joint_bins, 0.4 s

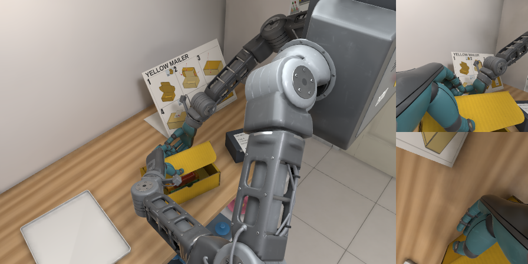R joints 65 2 -118 66 -108 20 -4, 478 186 940, 18 94 -30, 2 -30 -95, 20, tips 15 29 124, 21 65 126, 4 64 125, -13 64 122. L joints -41 44 10 112 124 -42 -53, 335 265 1051, 4 -75 -66, -89 27 -37, 56, tips 15 -11 124, 21 -83 125, 4 -82 126, -13 -83 122. Torso joints 661. Base. Camera -186 700 1794, 51 -53 -68, -72 -69 -1

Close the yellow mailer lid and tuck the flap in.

127 128 128 129 123 128 133 53 128 128 128 128 128 128 128 128 128 128 128 128 153 99 118 95 135 105 84 150 128 128 128 128 128 128 128 128 128 128 128 128 128 128 128 128
